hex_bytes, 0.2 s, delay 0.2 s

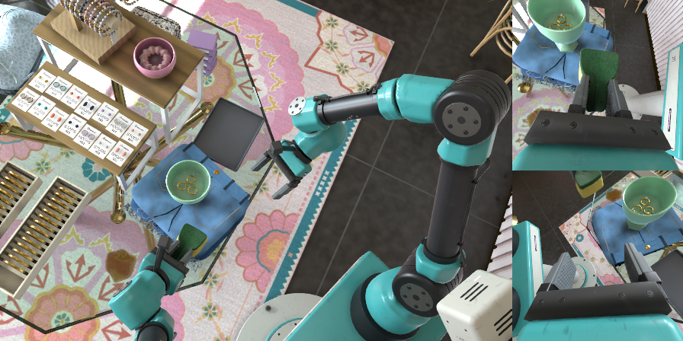R 143 1222 451, -66 56 -49, -57 3 82, 79. L -62 1253 273, 45 57 69, 84 -2 -54, 28. Camera 1482, 9 93 36, 100 -9 0

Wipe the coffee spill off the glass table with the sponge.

70A8E56316D98068E72876806367CF8B07F7780BCC
